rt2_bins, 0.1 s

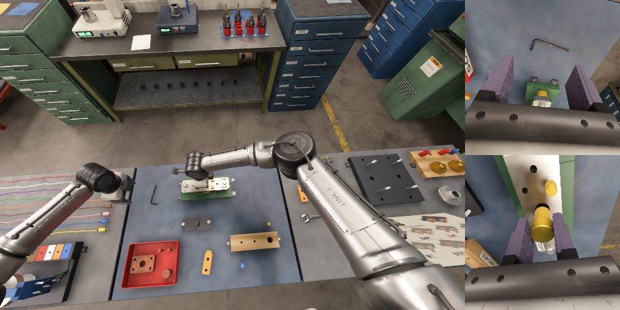R 484 64 976, 0 0 -100, 99 -11 0, 28. L 481 365 1020, 0 0 -100, 99 -11 0, 70. Base. Camera 223 -12 1690, 45 -9 -89, -19 -98 0

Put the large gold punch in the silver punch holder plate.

0 128 128 127 128 128 128 254 128 128 128 128 128 128 65 128 128 128
